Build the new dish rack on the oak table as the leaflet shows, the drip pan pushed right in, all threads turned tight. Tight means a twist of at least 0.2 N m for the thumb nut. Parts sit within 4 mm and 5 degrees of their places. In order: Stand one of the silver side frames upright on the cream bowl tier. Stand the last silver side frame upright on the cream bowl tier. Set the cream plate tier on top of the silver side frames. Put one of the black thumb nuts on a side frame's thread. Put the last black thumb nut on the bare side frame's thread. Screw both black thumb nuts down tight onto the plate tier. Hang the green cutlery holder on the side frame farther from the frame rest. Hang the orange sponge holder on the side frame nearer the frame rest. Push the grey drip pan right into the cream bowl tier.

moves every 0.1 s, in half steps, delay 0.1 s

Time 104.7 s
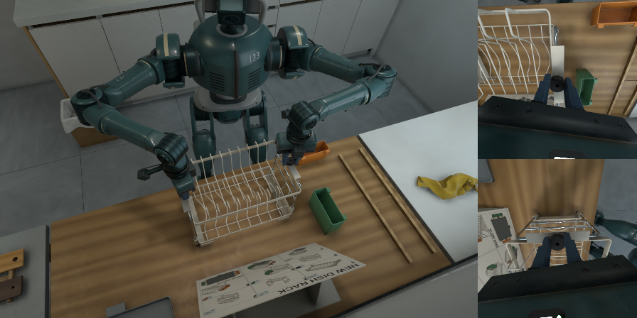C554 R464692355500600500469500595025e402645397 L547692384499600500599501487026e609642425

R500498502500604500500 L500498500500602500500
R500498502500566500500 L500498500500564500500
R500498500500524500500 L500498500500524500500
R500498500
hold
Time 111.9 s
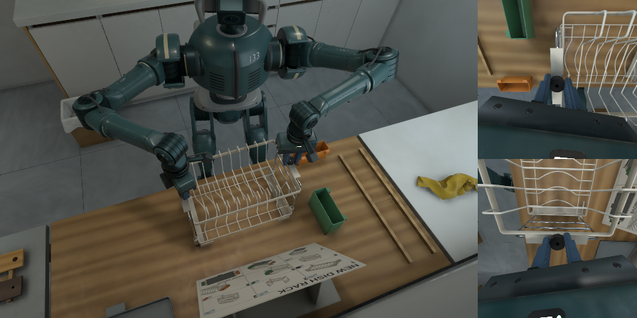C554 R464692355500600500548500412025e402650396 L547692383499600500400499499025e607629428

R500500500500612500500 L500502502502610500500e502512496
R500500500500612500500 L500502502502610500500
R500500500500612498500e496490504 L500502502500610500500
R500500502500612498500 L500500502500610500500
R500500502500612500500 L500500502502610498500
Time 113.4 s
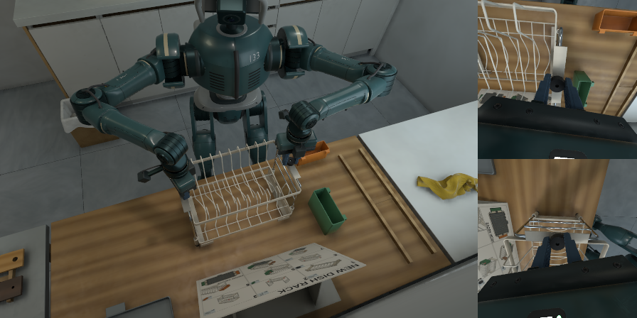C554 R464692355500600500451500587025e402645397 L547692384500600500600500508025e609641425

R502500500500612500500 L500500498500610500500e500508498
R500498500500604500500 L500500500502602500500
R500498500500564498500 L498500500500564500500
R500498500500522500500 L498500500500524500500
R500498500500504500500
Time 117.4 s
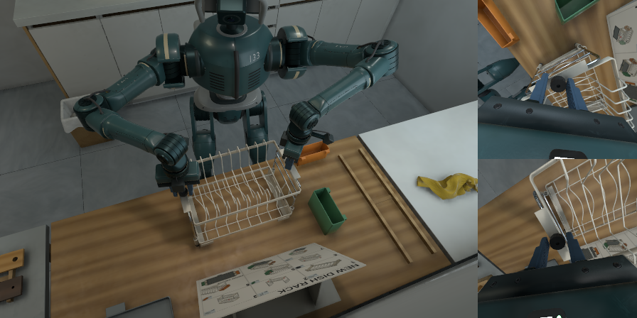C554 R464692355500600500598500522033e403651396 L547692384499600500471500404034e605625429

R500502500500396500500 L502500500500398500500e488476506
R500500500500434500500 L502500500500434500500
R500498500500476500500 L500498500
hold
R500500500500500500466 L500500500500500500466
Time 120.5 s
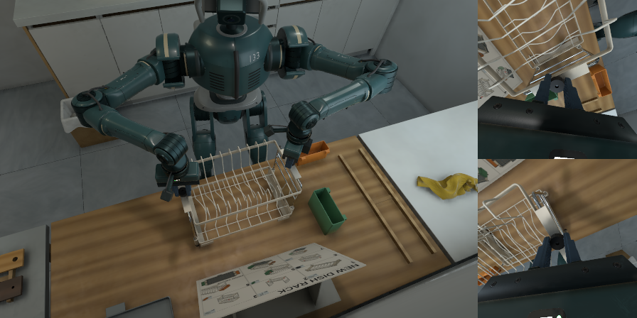C554 R464692355500600500400500501024e402647397 L547692384499600500545500589024e609638426

R502500502500612498500 L500500500502610500500
R502500500500610498500 L500500498502610500500
R502500500500610498500 L500500500500610500500
R502500500500612498500e500490502 L500500500500610500500
R500498500500612498500 L500500500500610500500e496506496
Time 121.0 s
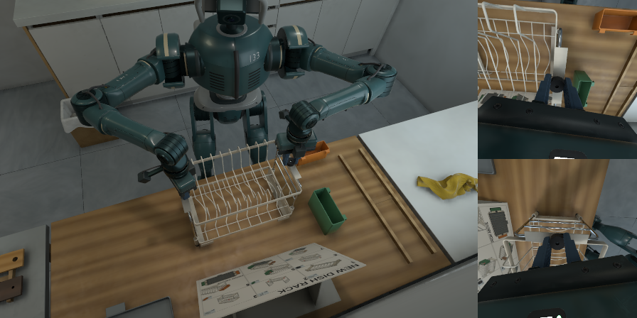C554 R464692355499600500460500592024e402645397 L547692384499600500600501497024e609642425

R500498500500612498500 L500500500502610500500
R502498500500604498500 L500500500502602500500
R502498500500566500500 L498500500500564500500
hold
L498498500500504500500
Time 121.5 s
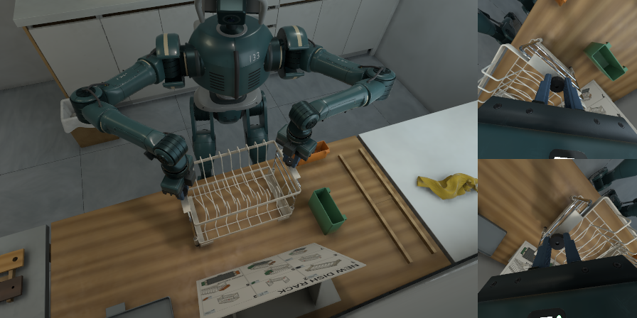C554 R464692355499600501529500596024e402644397 L547692384500600500575500434024e609644425

hold
hold
R502498502498500498510 L498498500500500500510
hold
R500500500
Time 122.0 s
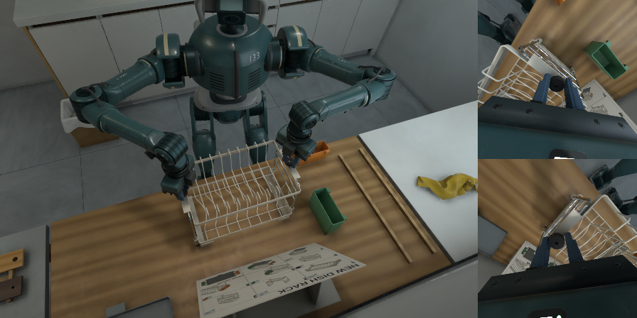C554 R464692355500600500530500595033e402644397 L547692384500600500574500433032e609644424

hold
R500502498502492500500 L500502500500490500500
R500500500500452500500 L500500500500454500500
R500500500500412500500 L500500500500414500500e498486502
R498500500500392502500 L500500500500394500500
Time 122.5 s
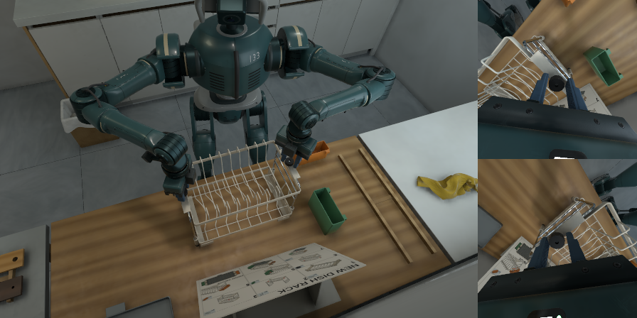C554 R464692355500600500496500600034e402645397 L547692384500600500592500461034e609643425

R498500500500388500500 L500500500500390500500
R500500500500388500500 L502500500500390500500
R500500500498390500500 L500500500500390500500e500486504
R500500500498390500500e500500500 L500500500500390500500
R500500500500388500500 L500500500500390500500
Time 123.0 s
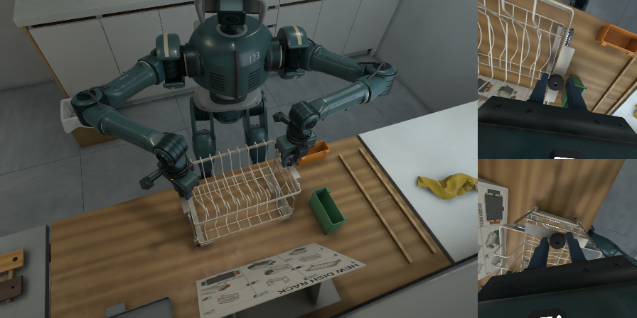C554 R464692355500600500418500557034e402647397 L547692384500600500587500550034e609640425

R500500500500388500500 L500500500498390500500
R500500500500388500500 L500500500498390500500
R500500500500388500500 L500500500500390500500e498484504
R500500500500388500500 L502500500500390500500
R500500500500390500500 L500500500500392500500
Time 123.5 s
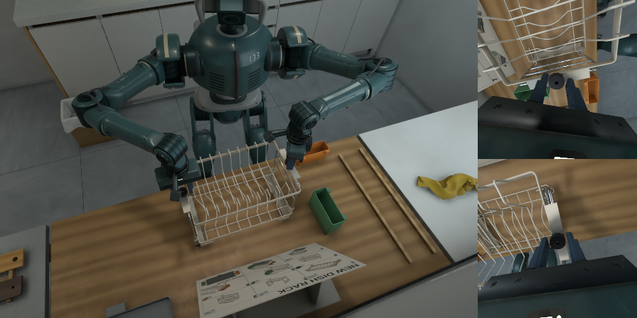C554 R464692355500600500415500448034e402648396 L547692384500600500492500600034e608636426

R500500500500390500500e500498500 L500500500500392500500
R500500500500388500500 L500500500498390500500
R500500500498388500500 L500500500498390500500e498482506
R500500500500388500500 L500500500500390500500
R500500500500388500500 L500500500500390500500
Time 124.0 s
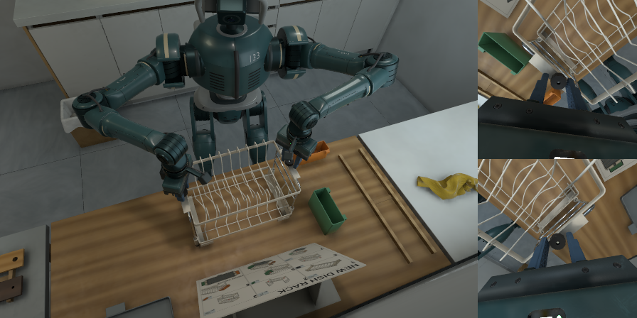C554 R464692355500600500502500400034e403649396 L547692384499600500411499545034e608633427

R500500500500388500500 L500500500500390500500
R500500500500390500500 L500500502500390500500e494480504
R500500500500388500500 L500498500500390500500
R500500500500388500500 L502500500500390500500
R500500500500388500500e500498500 L502500500500390500500
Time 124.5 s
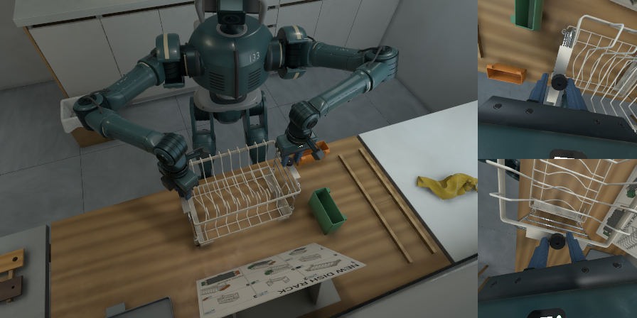C554 R464692355500600500587500451034e403651396 L547692384499600500415499447034e607628428

R500500500500390500500 L500500500500392498500
R500500500500390500500 L500500500500390498500e490476506
R500502500500388500500 L500500500498390500500
R500500500500388500500 L500498500498390500500
R500498500500396500500 L500500500500398500500
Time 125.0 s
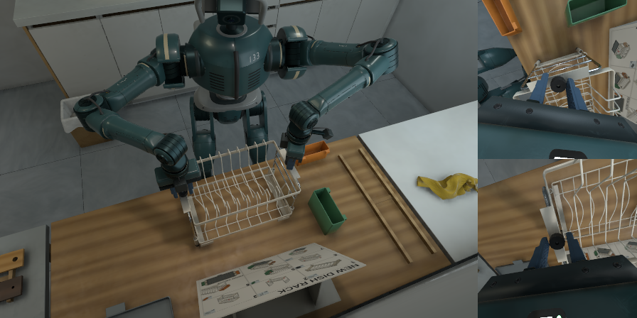C554 R464692355500600500586500550034e403652396 L547692384500600500501500400034e605623430

R500500500500434500500 L500500500500436500500
hold
L500500500500496500500
R500500500500500500466 L500502500500500500466
hold
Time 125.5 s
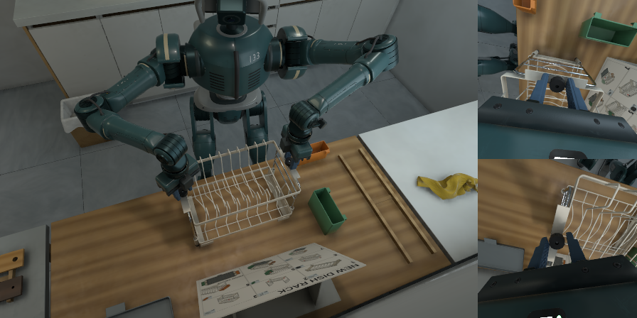C554 R464692355500600500568500573034e403652396 L547692384500600500530500405029e604622430

L500500500
hold
hold
hold
R500500500500538500500 L500500500500544500500
R500500500500576500500e498492502 L500500500502588500500e506512496
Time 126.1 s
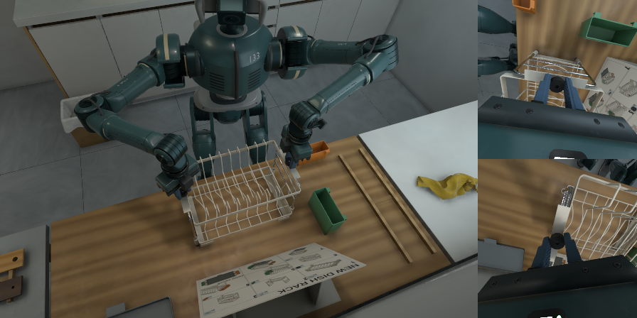C554 R464692355500600500570500571025e403652396 L547692384500600500526500403026e604622430

R500500502500590500500 L500500502502604500500
R500500502500590500500 L498500502500606500500
R500500500500592500500 L498500502502608500500
R500500500500592500500 L500500504502606500500
R500500500500590500500 L500500504502606500500e504514496
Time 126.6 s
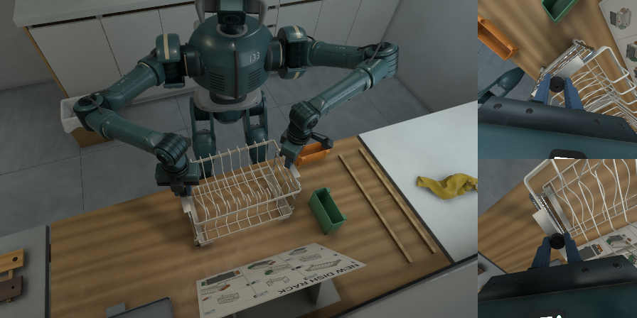C554 R464692355500600500599500487025e403651396 L547692383499600500428499431026e606628428

R500500500500590500500 L500502504502606500500
R500500500502592500500 L500502502502606500500
R498500500502592500500e498494502 L500502504502606498500
R498500500500592500500 L502500504500606498500
R498498500500592500500 L502500504502608498500
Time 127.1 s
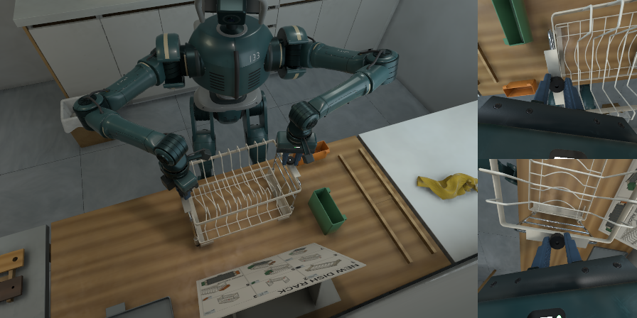C554 R464692355500600500563500422025e403650396 L547692383499600500401499512026e607631427

R498498500500592500500 L504500502502608498500e504512498
R498498500500592500500 L502500502502606498500
R500498502500592500500 L502500502500606498500
R500498500502590500500e502490500 L502500500500606500500
R500498500502590500500 L502498500500606500500e502510498
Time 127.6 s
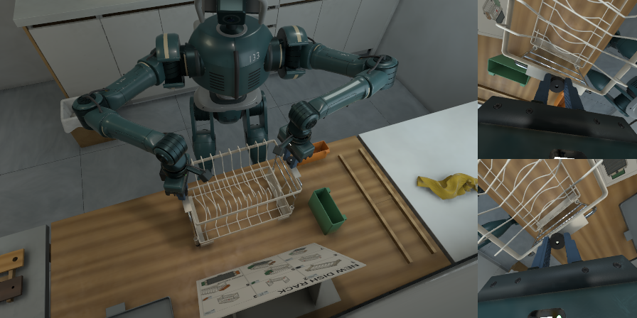C554 R464692355500600500474500403025e402649396 L547692384499600500465500594026e609636426

R500498500500592500500 L502498500500606500500
R500500500500592500500 L502500500500606500500
R500498500500592500500 L502500500500606500500e500508498
R500498500500590500500 L502500498502606500500
R500500502500588500500 L502500498502604498500
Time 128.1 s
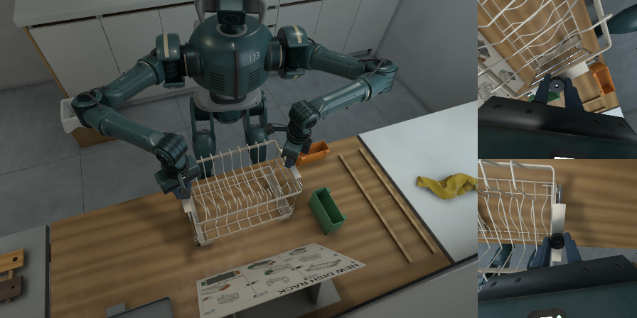C554 R464692355500600500414500449025e402648397 L547692384499600500551501586026e609638426

R502500500500574500500 L500500498500586500500
R502500500500560500500 L500500498500568500500
R502500500500552500500 L498500496500562500500
R502500500500548500500 L498500498500556500500
R502500500500530500500 L496500498500534502500e498496500
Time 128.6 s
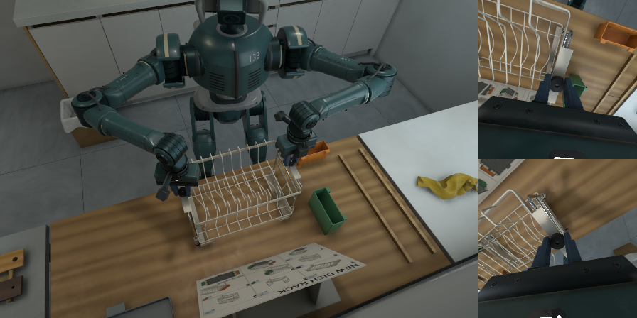C554 R464692355500600500401500511025e402648397 L548692384500600500596500528024e609642425

Re502492500 L496500498500514502500
hold
hold
R502498500500524498500 L496500498500518500500
R502498500500546498500 L496500498500534500500
